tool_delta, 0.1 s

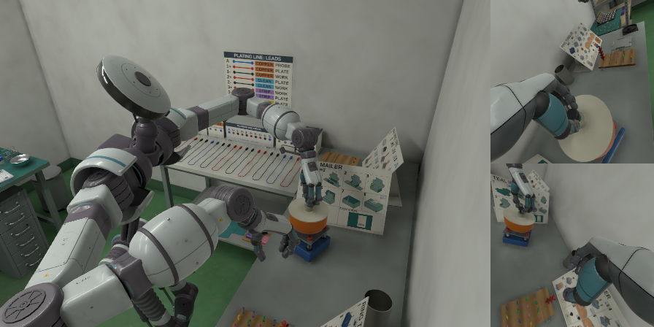R 55 723 727, 0 100 0, 95 0 30, 44, tips 21 26 153, 34 90 155, 9 91 155. L 236 860 1168, 0 100 1, -29 -1 96, 24, tips 22 -36 153, 34 -80 154, 9 -80 154. Base. Camera 1127, -2 51 86, 100 3 0

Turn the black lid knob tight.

R499500500500500500501t500500500i500500500m500500500 L500499500500501539485t501479494i498512497m500509497 B500500500
